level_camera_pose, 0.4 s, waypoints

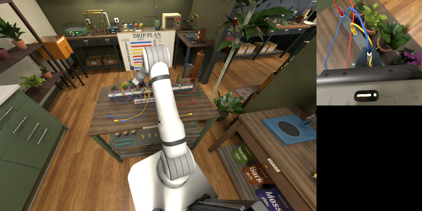R -226 583 745, -60 76 24, 37 0 93, 11. Base. Head -26 49. Camera 719, 0 75 66, 100 0 0
R443646436440576524537500593011 B500500500 E500500

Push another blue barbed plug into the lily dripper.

R442646433440576524537500593000
